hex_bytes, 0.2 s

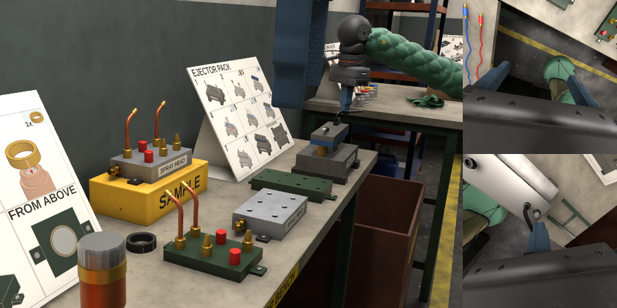R 322 250 1311, -1 100 0, -45 0 89, 0. L 57 50 383, 0 100 0, 27 0 96, 110. Camera 403, 1 28 96, 100 -4 0

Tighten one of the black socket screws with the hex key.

86964B80A7F27EE847FFF802804800800800802000
